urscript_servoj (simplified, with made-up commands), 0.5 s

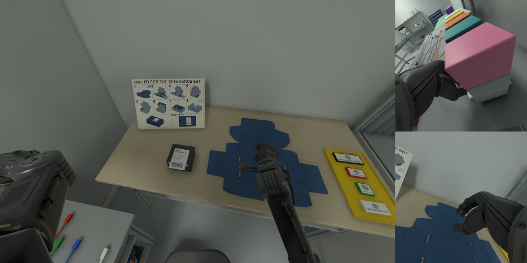R joints -11 15 -10 133 -24 -64 54, 466 -232 1015, 52 2 -85, 76 -48 45, 21, tips 12 23 104, 20 56 105, 5 56 105, -8 33 55, -18 33 50. L joints 61 25 103 46 -111 -74 119, 287 683 906, 0 23 -97, 100 0 0, 7, tips 8 -31 104, 20 -49 106, 5 -52 106, -9 -36 47, -19 -35 42. Torso joints 845. Base. Head 0 48. Camera 129 -1 1513, 67 0 -74, 0 -100 0
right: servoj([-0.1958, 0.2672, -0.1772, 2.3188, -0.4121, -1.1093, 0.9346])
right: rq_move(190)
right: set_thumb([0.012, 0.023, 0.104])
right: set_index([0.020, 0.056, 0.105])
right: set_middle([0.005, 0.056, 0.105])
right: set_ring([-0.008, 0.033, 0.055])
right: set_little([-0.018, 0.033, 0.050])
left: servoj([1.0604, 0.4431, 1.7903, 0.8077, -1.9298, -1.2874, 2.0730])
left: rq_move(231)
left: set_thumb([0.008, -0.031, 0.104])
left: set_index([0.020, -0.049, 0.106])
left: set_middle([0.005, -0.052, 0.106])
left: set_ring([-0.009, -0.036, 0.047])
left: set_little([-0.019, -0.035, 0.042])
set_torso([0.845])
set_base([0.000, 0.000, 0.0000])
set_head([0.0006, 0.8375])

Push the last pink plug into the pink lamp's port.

right: servoj([-0.1959, 0.2682, -0.1761, 2.3249, -0.4097, -1.1140, 0.9325])
right: rq_move(189)
right: set_thumb([0.012, 0.022, 0.104])
right: set_middle([0.005, 0.056, 0.104])
right: set_little([-0.018, 0.032, 0.050])
left: servoj([1.1088, 0.3971, 1.8090, 0.9150, -1.9665, -1.2613, 2.0257])
left: rq_move(190)
left: set_thumb([0.010, -0.022, 0.104])
left: set_index([0.020, -0.059, 0.105])
left: set_middle([0.005, -0.060, 0.105])
left: set_ring([-0.009, -0.035, 0.050])
left: set_little([-0.018, -0.034, 0.044])
set_torso([0.843])
set_base([0.000, 0.000, 0.0003])
